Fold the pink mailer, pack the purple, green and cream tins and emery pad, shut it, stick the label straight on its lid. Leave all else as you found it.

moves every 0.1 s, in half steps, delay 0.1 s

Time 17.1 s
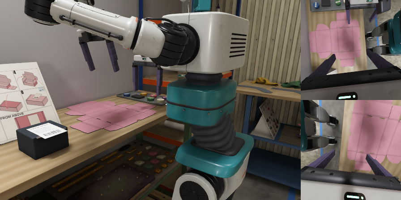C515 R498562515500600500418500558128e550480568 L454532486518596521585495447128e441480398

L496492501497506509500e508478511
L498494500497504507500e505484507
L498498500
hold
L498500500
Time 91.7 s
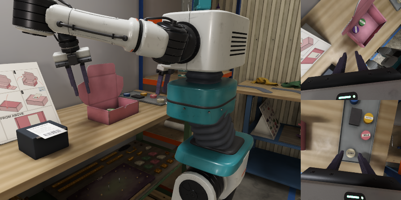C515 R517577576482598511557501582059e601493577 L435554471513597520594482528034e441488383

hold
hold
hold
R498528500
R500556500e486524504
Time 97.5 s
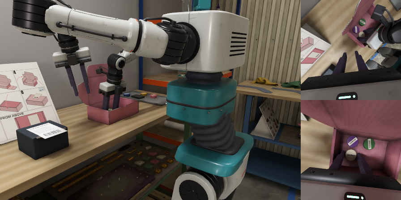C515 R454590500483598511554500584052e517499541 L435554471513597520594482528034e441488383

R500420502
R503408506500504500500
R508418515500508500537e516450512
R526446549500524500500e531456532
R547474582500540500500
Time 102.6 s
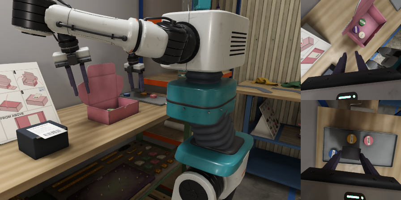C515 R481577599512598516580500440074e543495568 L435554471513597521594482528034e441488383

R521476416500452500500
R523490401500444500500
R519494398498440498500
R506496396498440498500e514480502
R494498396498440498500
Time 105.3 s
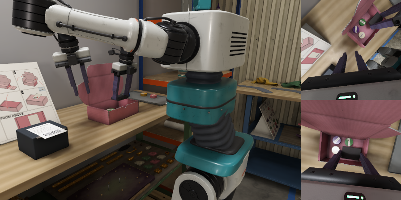C515 R466570517483598511554500584074e532486557 L435554471513597520594482528034e441488383

R500568500
R500576500
R500568500
R500552498
R500536500500500502510e493514495
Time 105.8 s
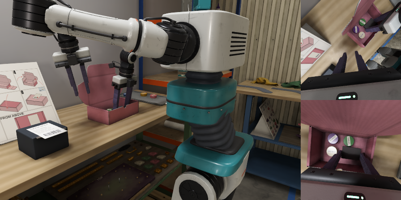C515 R466586517483598511554500584074e530494557 L435554471513597520594482528034e441488383

R498516500500500502508
R500504500
hold
R500502500
hold
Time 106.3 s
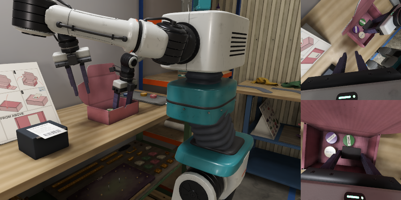C515 R466590517483598511554500584082e529496556 L435554471513597520594482528034e441488383

hold
hold
R500460500 L495496509504510501500
R500420502 L491490518509520503500
R503408504500496498500 L491488520510524502500
R507416509498490498500e526456514 L489488520510522502500
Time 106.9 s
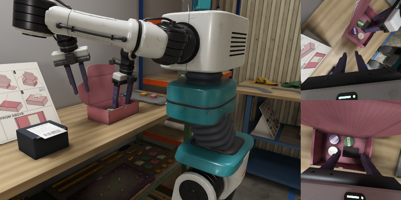C515 R466581517482598511554500584082e531492557 L434553473513597523596482520034e441489384

R519428529494476499500e552464534 L489488520511522504500
R530438550488460500500 L489488520509524505500
R538444563486448498500 L491488520509524503500
R543448568486442498500 L489488520510522502500
R539452567486440500500 L489490518510522502500
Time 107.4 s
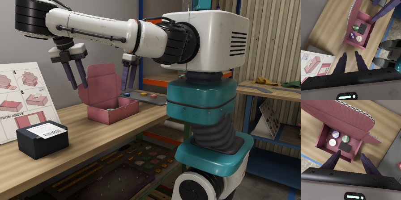C515 R473560529482598496522508597082e547485568 L431549479517594529599484494034e440490387

R528456564486440502460 L489488520511522504500
R513462555489440506460 L489488520511522504500
R495468545494440513460e517508507 L489488520510524502500
R477474536497442519500e500508502 L489490518510524502500
R462478530497444523468e488512498 L489490520511522504500
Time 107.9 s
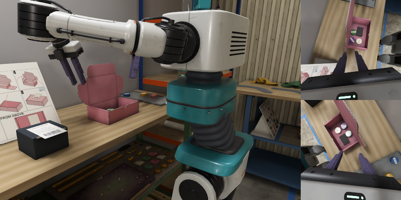C515 R477549544483595476466517592055e562490575 L427546484521592534595489471034e439491390

R456482527498442525500 L489488520511522504500
R454480527496442527500 L489488520510522502500
R455480525496444527500 L489488520510522502500
R457484525498448525500 L491490518509522503500
R474490514500468516500 L494494511507514503500
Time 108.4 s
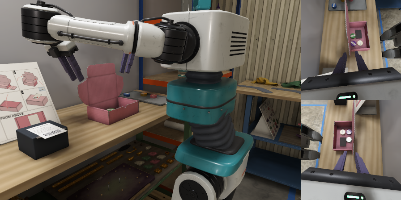C515 R465543552478589461421507560034e555494573 L425543490526589538587496450034e438493395

R490498504501490506500
R500500500
hold
L500500500
hold
R500504498 L502504502
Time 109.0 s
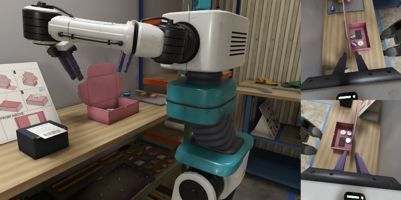C515 R462542553478588459415503553034e551495572 L424542490527588539585498447034e438493397

R494526489 L508526511e499500506
R488550478 L514550522
R486560472e496522499 L514558528500502500500
R486554474500502500500e491514497 L514556524
R491532483e498508498 L510534513
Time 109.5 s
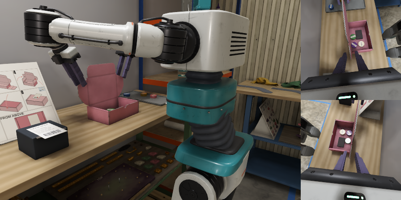C515 R461552549478588459415503553034e550499572 L426551495527588538584497446034e437495399

Re500504500
R500498500 L500498500500500500500
R500500500500500500466 L500500500500500500466
hold
R500500500
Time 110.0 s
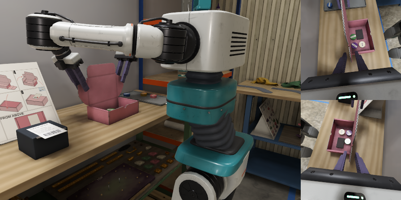C515 R459556547478588459416503553034e549500571 L428555496527588538584497446034e437497401

hold
L500500500
hold
hold
hold
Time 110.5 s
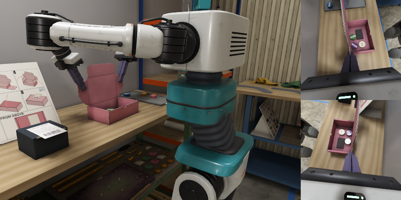C515 R459556547478588459415503553002e549500571 L428555496527588538584497446002e437497401

R504500497500524500500 L504500499500476500500
R507500495502548500500 L508500497498452500500
R509500491502562500500 L512500496498438502500
R507500491502568498500 L512500496498432502500e508472460
R506502489502572498500 L514500498498428502500
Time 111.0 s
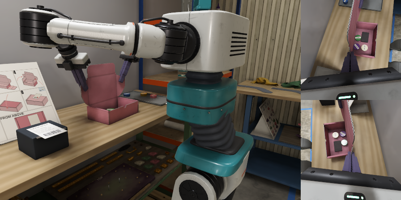C515 R461555545464589471441502581002e558499575 L430555496511589545598498480002e438495393

R508502487502574500500 L516500500498426502500
R510502484502574502500 L516502501501426504500
R508502485503572504500e487468492 L516502501501428504500
R505504483503570506500 L516502501503430506500
R503506483503572508500 L516504501507428507500
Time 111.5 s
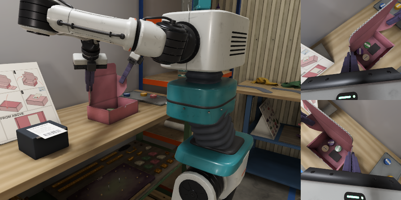C515 R463555541451587504506499600002e562491575 L434555496476587543588501547002e439488392

R505506483504568514500 L516504501512432510500e501480573
R508508485505558517500 L518506501514440512500
R512514486510544527500 L518512497519456521500
R514520488518530536500 L517518493527472530500
R515524490523516541500 L515522490528486536500
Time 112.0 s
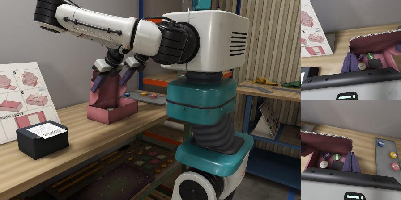C515 R465557536444574537556501583002e549490570 L439557496442574535552500585002e439485410

R513526494524506539500e463546482 L511524490526494538500
R512528498526502538500e460550478 L509528493526496538500
R508530499526502538500 L507530495526498538500
R506526499521502531500 L505526495521500531500
R502518502515502520500 L502518498513500520500
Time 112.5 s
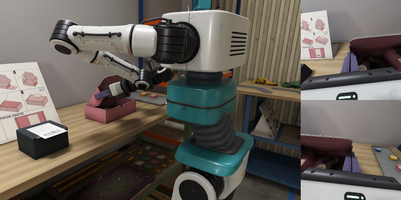C515 R468564534422536552557505582002e538504565 L443564494419536547549496587002e440500427

R500514502510502513500 L500512498510498513500
R500512502508502511500 L502512500510500511500e508536511
R500512502510502513500e496540490 L512518510509504509500e500592464
R500512502510502513500e503544491 L507514503510502511516e500644407
R498508498e499528492 L499508494505502507500e505604416
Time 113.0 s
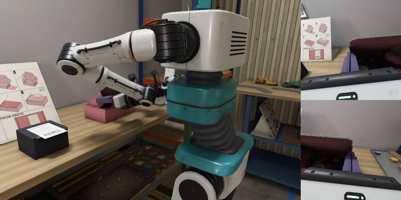C515 R469567534418518555557506582002e535515561 L444567494415518549549494587002e443516430

Le501534457
L498500498
hold
hold
hold
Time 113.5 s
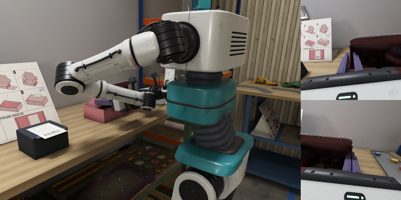C515 R469568534418516555557505582002e535518560 L444568493415516550550494586018e443530419

hold
L523498480494498501500e510532484
L546496458490498500500e528580447
L522498444473498498500e526572417
L474498437449496500500e509528414
R500502500 L437484459437502498500e487478429
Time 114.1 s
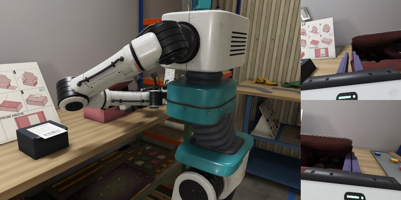C515 R469568534418516556557505582002e535518560 L449567485415522547549503587018e447541409

L418460491435510496538
L429444511437518498500
L456440519439526497500
L489440522443532501500
L518440526448540502500
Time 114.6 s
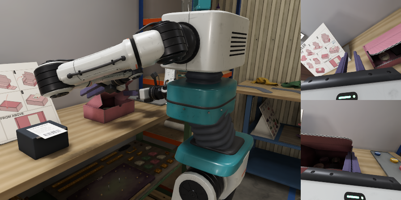C515 R469568534418516556557505582002e535518560 L432556482420549536559550564034e440525399

L537444531448544504500
L541448532448544504500e491428546
L551462541450546504500e496426555
Re500500500 L565480551452548505500e505426568
L573494555454548505500e514416577
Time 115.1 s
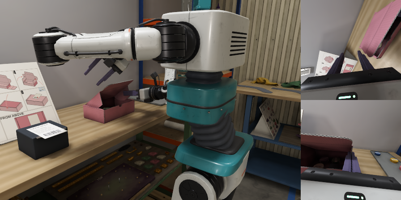C515 R469568534418516556557505582002e535518560 L439542490432563538571569512056e437505409

L576498559454548505500e523428583
L560506537468534503500e520464562
L535520507e510488527
L517528491500502500500e505488507
L513530490e502488502
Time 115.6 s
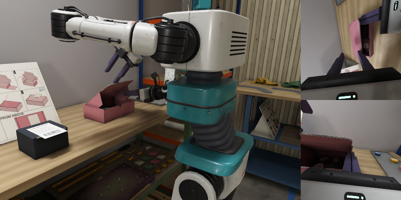C515 R469568534418516556557505582002e535518560 L458542502443574536562567460056e441491426

L509534493e501508504
L507538495e499520506
L502540498
L498538500
L498518500
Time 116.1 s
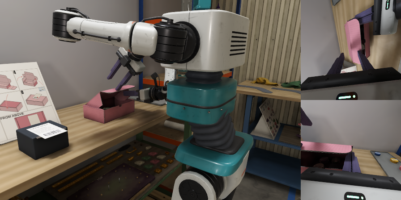C515 R469568534418515556557505582002e535519560 L460550500443574537562568460055e441492428

L502492500
L502478498
R500500500498500498516 L502476500
L500482500
hold
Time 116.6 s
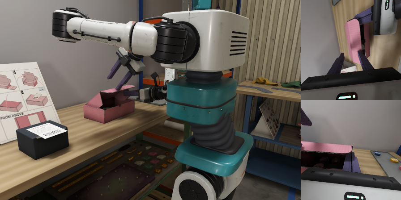C515 R469568534418516556557505582002e535518560 L460548500443574536562567460056e441491428

hold
hold
hold
hold
R523496490500500498500e515520508
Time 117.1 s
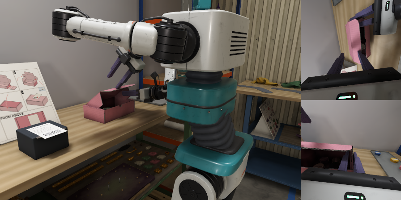C515 R469568534418516555557505582018e535518560 L460547500443574536562567460056e441491427

R555490479497500494482e539544516
R558490507485500480500e582524548
R535494553470498466500e619464579
R487498571460494462500e619418575
R437498560450490463500e588404547
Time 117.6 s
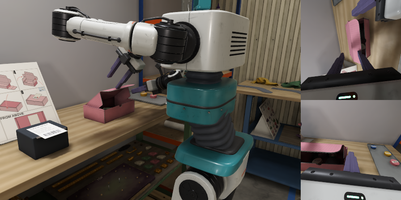C515 R478566539423540550557507582000e552520570 L460547500443574536562567460056e441491427

R412496546448490466500e548418523
R408496534448490468500e513438506 Le500498500
R408500520451486469500e481474497
R408506496455482471500e449512484
R413518475459480468500e423520472
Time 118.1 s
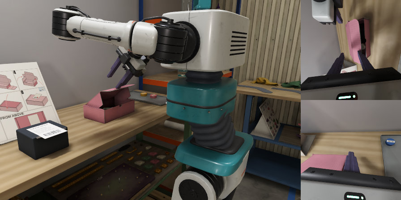C515 R455565549439578515554527579000e562502576 L460547500443574536562567460056e441490427

R422534455457476470500
R434542441454476475500
R452550437456478480500
R464554435459480484500
R472552438464482487500
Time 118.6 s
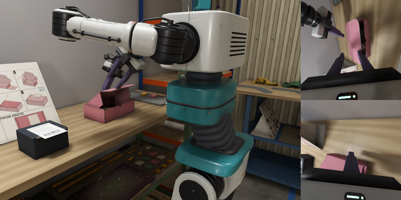C515 R436575536461587469546548575000e539511565 L460547500443574536562567460056e441491427

R485546444474488492500
R497536456487494496500
R501518478
hold
R500502502
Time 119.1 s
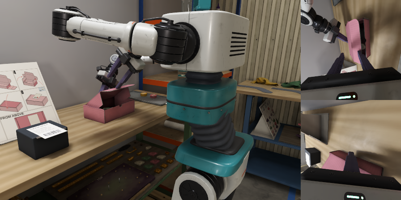C515 R434584524469582452544557569000e529521553 L460547500443574536562567460056e441491427

hold
hold
L498502500
L498514500498500498500
L498528500497500496500
L496538503497500494500
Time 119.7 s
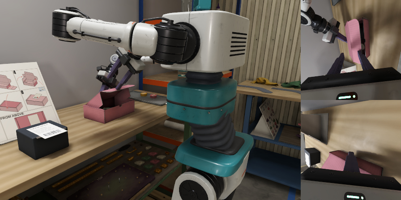C515 R434584524469582452544557570000e529521554 L460549500444575536563566459056e441491427

L493542505495500495500
R500500498498500500500 L487540508495500493500
L481534511494500489500
L480530513491500483500
L478526516487500482500
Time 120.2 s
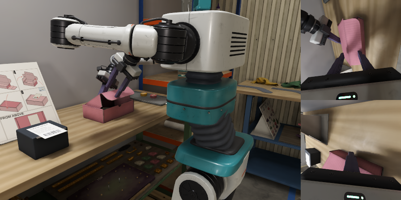C515 R433584525469582452544558569000e529521554 L458559502452582531569557455056e440497426

L474522516484500478500
L474518516486500476500
L478516516486500478500
L484512513489500479500e504500510
L491508507494500489500
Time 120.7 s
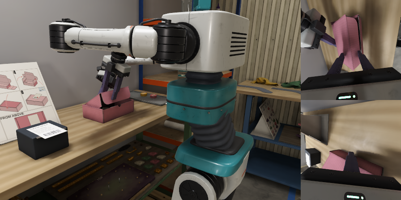C515 R433584525469582452544558569000e529521554 L453565505472594517579533448056e440500425

L495502505
hold
hold
L498512502497498494500
L498524502492498487500
L500530502490500485500
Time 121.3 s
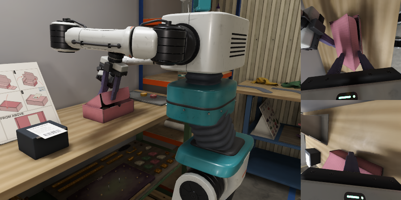C515 R433584525468582452544558569000e529521554 L453566505478596514581527448056e440500426

L502530500490500485522
L506528497492500485500
L509520495494500489500
R502502498 L509512495494500489500
L509506495492500487500
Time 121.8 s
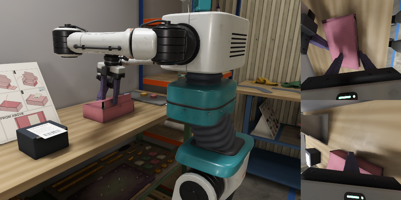C515 R433584525469582452544558569000e529521554 L454572504490599506583512446075e441504428

L507508495490500485500
L504512497490500485500
L504514497490500485500
L502514498492500487500
L502514500495500491500
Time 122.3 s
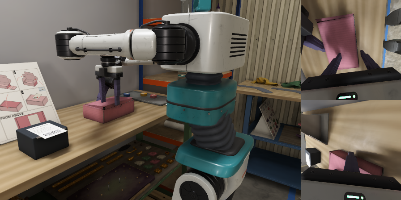C515 R434584524469582451544558569000e529521554 L455574504502600498584497446079e442506431

R500500500 L502512500495500495500
hold
L500508498
hold
hold
R504458526507488503500 L502478498
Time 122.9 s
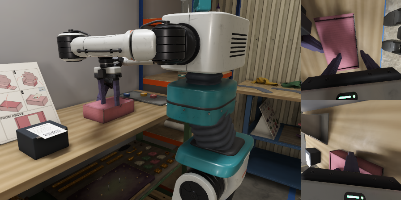C515 R434584524469582451544558569000e529521554 L455575504506600496584493446078e442507432

R508418551511474506500 L501452494502500498460
R514416550515462508500 L495446470514502500460e481474440
R521440533520454509500 L488464437527504502460e468488386
R527464520522448511500 L483478414537504502460e472504334
R532484513524444510500 L483486401543506501481
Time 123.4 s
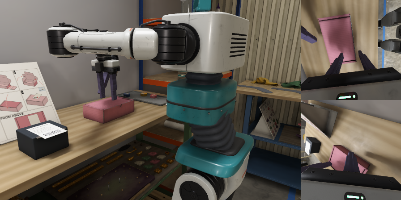C515 R437568534477585454519551584000e527511554 L454566497505600506583499444051e438503418

R534492511526442512500 L485488401543506503500
R532490509524444512500e510480511 L485490403541506504500
R532492509522446511500e508478511 L485490403539506502500
R530492510522446511500 L485490403539504502500
R530492508524446512500 L483492405539504504500
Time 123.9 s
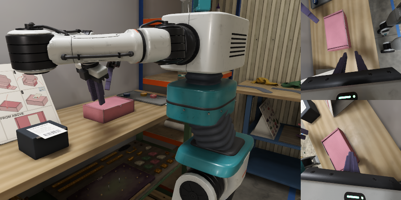C515 R446565537489593465467530589000e528506556 L450562470503589545580525445032e447507364

R531492507524446512500 L484494407539506506500
R530492510522448511500 L480498410538506510500
R530492510520448511500 L474504413533506519500e629478429
R528492508520452509500 L472508411531506528500
R517496505513470506500 L470514412532506536500
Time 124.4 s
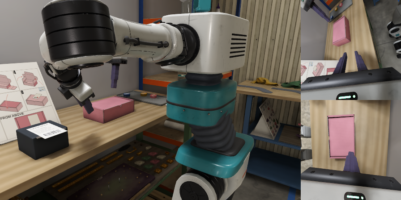C515 R453562540491598480427508568000e534503561 L446561447500570572575548454032e484500332

L470522412531506542500e626596476
L468526410530506548500e623632495
L469534406533508554500
R500500498 L476530421527506544500
L480520438520504535500e535588533
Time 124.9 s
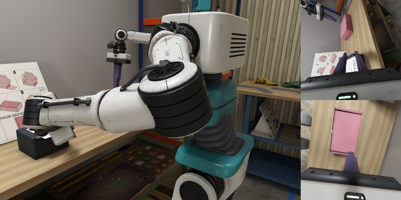C515 R456562540491599486416500553000e536502563 L436567419481538591543586473032e516524328

L482514446517504530500e526608553
L483514454514504524500e517620568
L490510477508502513500e503574548
Le500522516
L500498500498500500500
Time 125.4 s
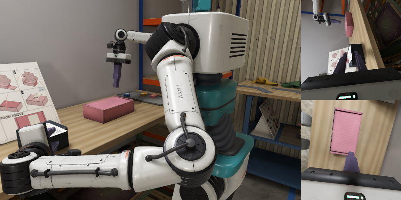C515 R456562540491599486416500554000e536502563 L432571406476518596519597487032e522550342

hold
hold
L497502517
L493502535
L490502542
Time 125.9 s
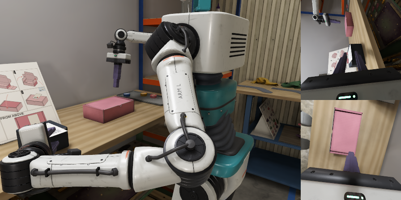C515 R456562540491599486416500554000e536502563 L431571407476518595519597486032e522550342

L490502538
L493502523
hold
hold
L500500500500500500468
L500500500
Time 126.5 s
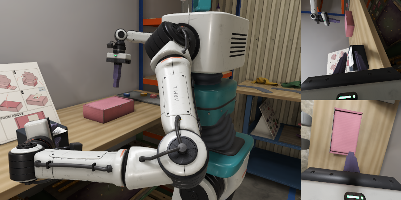C515 R456562540491599486416500554000e536502563 L430572415476518595519597486032e520552343

hold
hold
hold
hold
hold
hold
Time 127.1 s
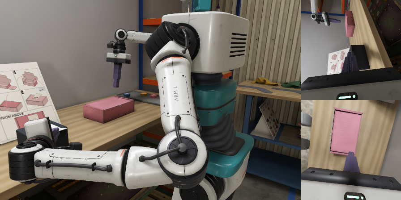C515 R456562540491599486416500554000e536502563 L429571415476518596519597487000e520552343

R500500502 L498478502
R501500504500502500500 L493452507
R501500504 L493432517498500498500
L497432531497498496500
L508448562492498489500
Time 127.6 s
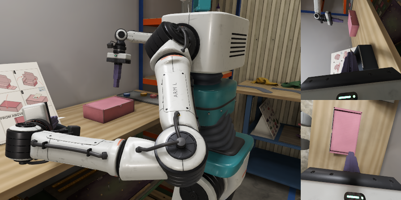C515 R456562541491599486416500555000e536502563 L428560418476519595520597485000e519549341

L521466594487498482500
L529476611485498480500
L532480612485498480500
L532482612487496480500
L531484611487496482500
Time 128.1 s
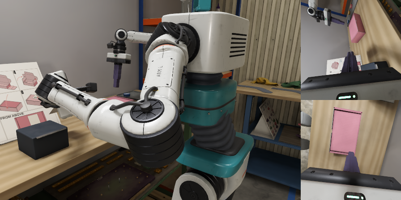C515 R456562541491599486416500555000e536502563 L434552441479534592535590475000e507534333

L528490591492498489500e388402507
L521496570e410422520
L517500558500498498500e425442524
L519500556e432462531
L515500546502500502500
